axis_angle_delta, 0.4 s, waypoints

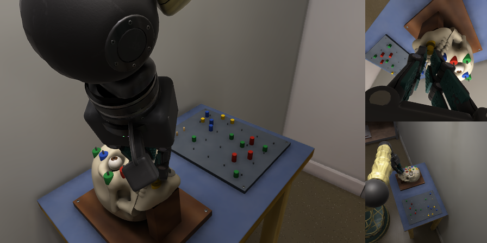R 503 124 170, 32 -28 -91, 67 74 0, 10. Camera 240 244 414, 71 -46 -54, -57 -82 -5

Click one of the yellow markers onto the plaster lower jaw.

position: 0.1 -0.1 -1.1; rotation: -0.85 0.43 0.30 0.2; gripper: 0.0
